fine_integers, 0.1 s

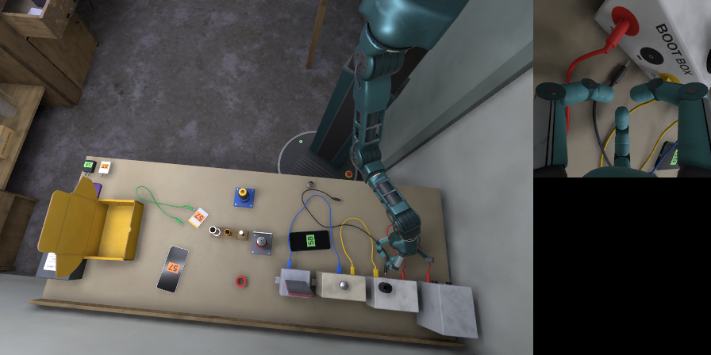R 407 447 35, 58 16 -80, 62 -72 30, 23, tips 0 -20 136, 17 10 136, -18 10 136. Base. Camera 688 71 1072, -24 -17 -95, -61 80 1
40724,44700,3474,26780,11285,9555,2311,0,-1953,13619,1706,985,13634,-1761,1017,13610,0,0,0

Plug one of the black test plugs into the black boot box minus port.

41658,45572,2228,26925,11896,8945,1912,0,-1853,13619,1606,885,13634,-1661,1017,13610,-4,0,1
